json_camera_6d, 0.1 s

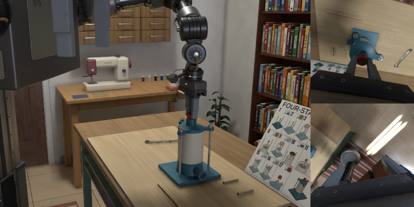R -94 -83 472, 0 97 26, -22 25 -94, 110. L 125 35 1189, 0 97 26, -38 -24 89, 29. Base. Camera 579, 0 -97 -26
{"right": {"position": [-0.094, -0.083, 0.472], "rotation": [0.976, 0.061, -0.211, -0.220, 0.252, -0.943], "gripper": 0.110}, "left": {"position": [0.125, 0.035, 1.189], "rotation": [-0.925, 0.096, -0.367, -0.380, -0.241, 0.893], "gripper": 0.029}, "base": [0.000, 0.000, 0.000]}

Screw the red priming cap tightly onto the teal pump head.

{"right": {"position": [-0.094, -0.083, 0.472], "rotation": [0.976, 0.060, -0.211, -0.220, 0.252, -0.942], "gripper": 0.110}, "left": {"position": [0.124, 0.035, 1.188], "rotation": [-0.925, 0.096, -0.367, -0.380, -0.241, 0.893], "gripper": 0.044}, "base": [0.000, 0.000, 0.000]}
